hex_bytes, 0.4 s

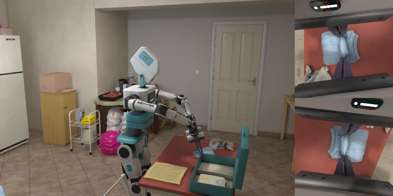R 429 852 1940, 35 94 5, 94 -34 -7, 5. L 435 852 2044, 33 94 -8, -94 34 2, 4. Base. Camera 895, 0 21 98, 100 0 0

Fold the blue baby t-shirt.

80079C7C0810808803B738028607B88087F2812B87800800800
